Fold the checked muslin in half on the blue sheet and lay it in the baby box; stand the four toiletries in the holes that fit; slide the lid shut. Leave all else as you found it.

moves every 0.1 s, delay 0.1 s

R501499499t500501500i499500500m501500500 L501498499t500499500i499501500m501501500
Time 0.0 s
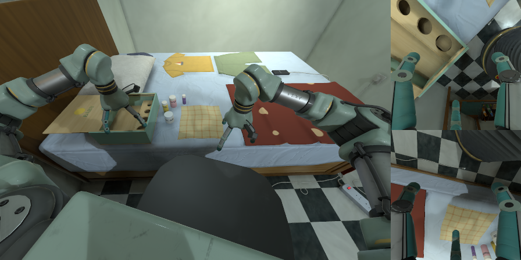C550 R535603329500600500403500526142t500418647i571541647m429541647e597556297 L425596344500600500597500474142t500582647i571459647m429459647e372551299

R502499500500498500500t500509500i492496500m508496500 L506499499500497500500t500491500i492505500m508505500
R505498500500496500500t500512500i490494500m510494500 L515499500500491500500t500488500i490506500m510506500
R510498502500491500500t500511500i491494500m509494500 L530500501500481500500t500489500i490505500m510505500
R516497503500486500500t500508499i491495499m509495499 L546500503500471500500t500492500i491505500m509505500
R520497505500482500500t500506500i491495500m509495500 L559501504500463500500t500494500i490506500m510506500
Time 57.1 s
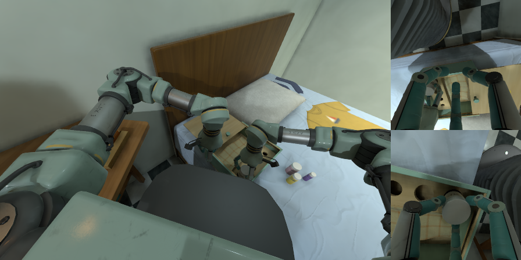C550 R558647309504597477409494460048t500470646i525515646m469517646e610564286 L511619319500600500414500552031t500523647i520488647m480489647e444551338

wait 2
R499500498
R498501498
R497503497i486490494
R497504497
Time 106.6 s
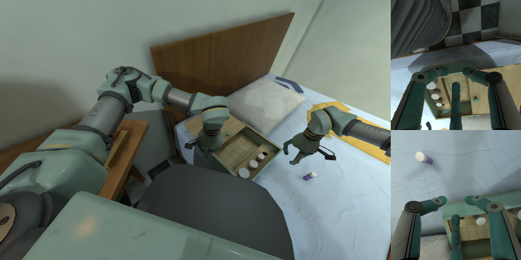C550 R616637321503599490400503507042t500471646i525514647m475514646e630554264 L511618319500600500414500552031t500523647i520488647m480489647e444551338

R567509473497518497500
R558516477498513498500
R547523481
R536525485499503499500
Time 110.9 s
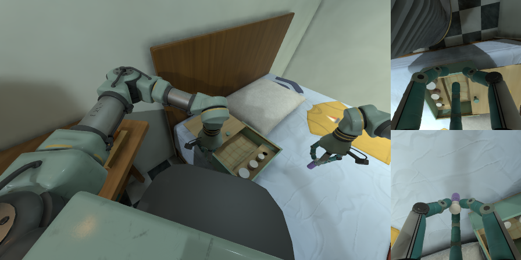C550 R632628319504599485404508527018t500482646i513508646m485509646e632549259 L511618319500600500414500552031t500523647i520488647m480489647e444551338

R438477539
R436485540
R435491541
R437499539
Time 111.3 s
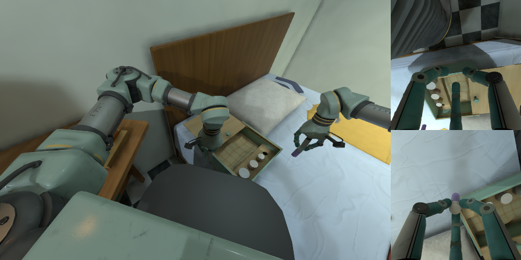C550 R615623329505599485404509527018t500482646i513508646m485509646e627547269 L511618319500600500414500552031t500523647i520488647m480489647e444551338

R442508536
R454519528
R470529518i490492495
R485537508
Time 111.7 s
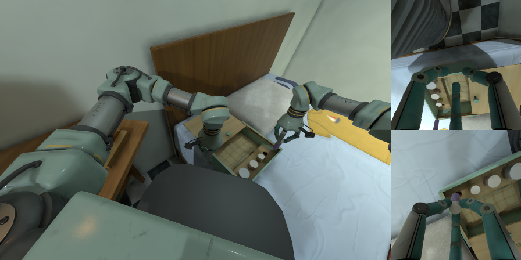C550 R599626340505599485404509527018t500482646i513508646m485509646e616549282 L511618319500600500414500552031t500523647i520488647m480489647e444551338

R494540503
R498537500
R499530499
R500520499
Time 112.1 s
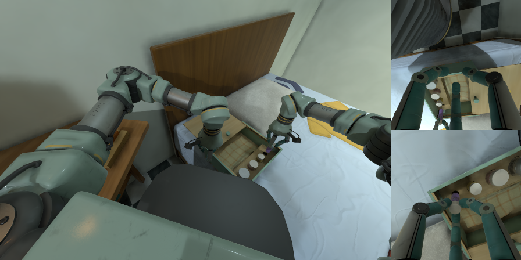C550 R596638341504599485404508527018t500482646i514508646m485508646e612557285 L511618319500600500414500552031t500523647i520488647m480489647e444551338

hold
hold
hold
R499499499
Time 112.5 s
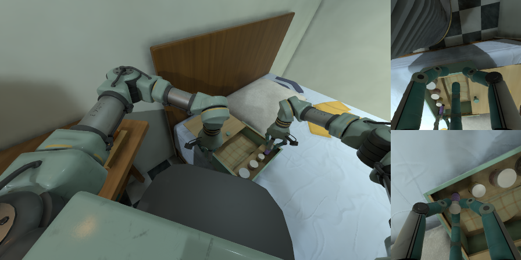C550 R597642342504599485404508527018t500482646i514508646m485508646e611560285 L511618319500600500414500552031t500523647i520488647m480489647e444551338

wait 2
R499500499
R500502499502500501500
R499504499503500501500
R500505498
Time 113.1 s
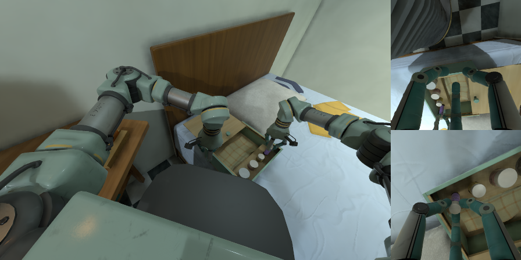C550 R596643342504599486404508527018t500482646i514508646m485508646e611561285 L511618319500600500414500552031t500523647i520488647m480489647e444551338

R499506498
R500506498
R499507499
R499506499
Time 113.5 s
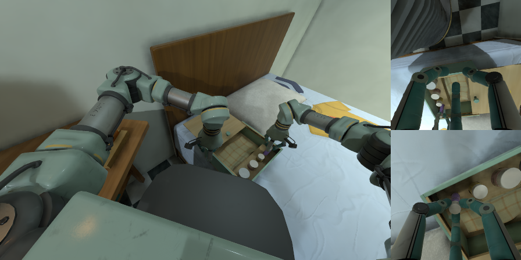C550 R596645341503599488404507527018t500482646i514508646m485508646e612563284 L511618319500600500414500552031t500523647i520488647m480489647e444551338

R499506499
R499506499
R499507499
R499507499
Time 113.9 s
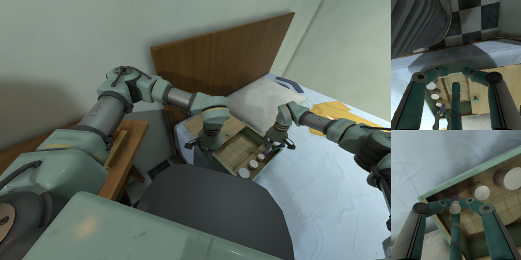C550 R596647341503599488404507527018t500482646i514508646m485508646e612564284 L511618319500600500414500552031t500523647i520488647m480489647e444551338

R499507499
R500506499
R500506500
R500506500
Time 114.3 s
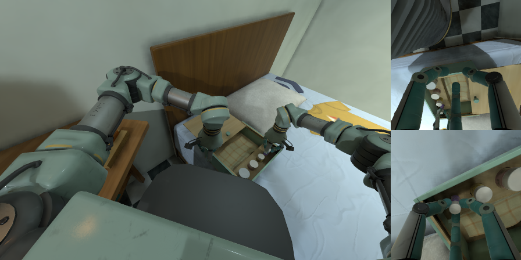C550 R597650341503599488404507527018t500482646i514508646m485508646e611566284 L511618319500600500414500552031t500523647i520488647m480489647e444551338

R499506499
R499506499
R499505499
hold
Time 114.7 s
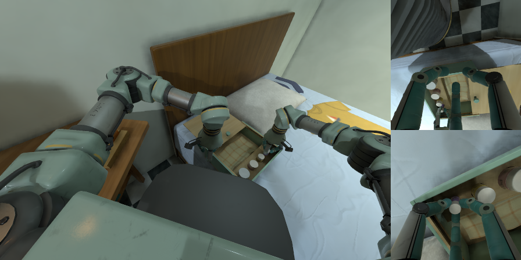C550 R597653341503599488404507527018t500482646i514508646m485508646e610567285 L511618319500600500414500552031t500523647i520488647m480489647e444551338

Rt500509496i489492494
Rt500511495i487491492m511493494
Rt500512494i486490491m513492492
R499499499t500513494i485490491m514492492
hold
Rm513492493
hold
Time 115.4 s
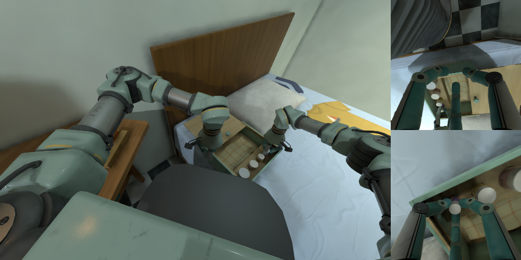C550 R596653342503599488404507527017t500482646i513507646m486508646e610567285 L511618319500600500414500552031t500523647i520488647m480489647e444551338

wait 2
Rt500507497i492494495m508495496
Rt500501500i499499500m501500500
Rt500499500i501501500m499501500
Rt500498500i502501500m498501500
Rt500497500i503502500m497502500
Rt500497500m497502500
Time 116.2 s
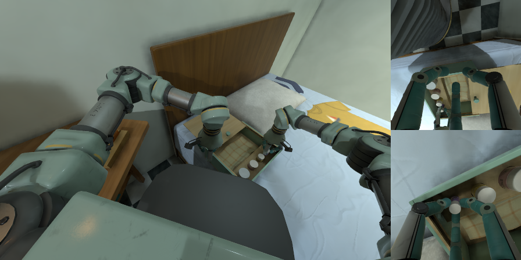C550 R596653342503599488404507527021t500480646i515508646m484509646e610567285 L511618319500600500414500552031t500523647i520488647m480489647e444551338

Ri502501500
Ri503502500m498501500
Rt500499500i503502500m498501500
hold
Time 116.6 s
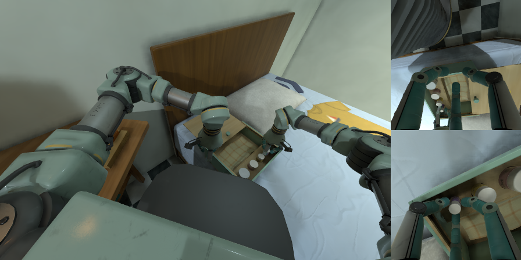C550 R596653341503599488404507527029t500477646i519511646m481511646e610568285 L511618319500600500414500552031t500523647i520488647m480489647e444551338

R500495499
R500489499i501501500
R500479499
R499467499
